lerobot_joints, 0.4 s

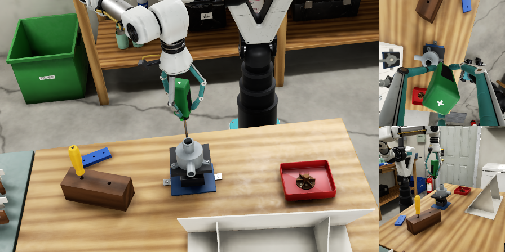R joints 134 52 -116 86 -67 97 50, 545 -279 240, -1 1 -100, -94 34 1, 38, tips 0 -22 198, 23 14 198, -25 14 198. Torso joints 286. Camera 1637 -219 1198, -73 -3 -68, 4 100 -8
{"j1.pos": 134.0, "j2.pos": 51.7, "j3.pos": -116.0, "j4.pos": 86.1, "j5.pos": -66.8, "j6.pos": 97.3, "j7.pos": 50.3, "grip.pos": 22, "thumb_x.pos": 0.0, "thumb_y.pos": -21.5, "thumb_z.pos": 197.9, "index_x.pos": 22.8, "index_y.pos": 14.1, "index_z.pos": 198.2, "middle_x.pos": -24.9, "middle_y.pos": 13.5, "middle_z.pos": 198.2, "t1.pos": 285.6}

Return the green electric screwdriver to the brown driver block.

{"j1.pos": 133.5, "j2.pos": 51.1, "j3.pos": -115.8, "j4.pos": 86.0, "j5.pos": -66.2, "j6.pos": 97.0, "j7.pos": 50.8, "grip.pos": 13, "thumb_x.pos": 0.0, "thumb_y.pos": -2.5, "thumb_z.pos": 192.0, "index_x.pos": -29.7, "index_y.pos": -5.2, "index_z.pos": 172.1, "middle_x.pos": 30.8, "middle_y.pos": -3.2, "middle_z.pos": 171.1, "t1.pos": 285.6}
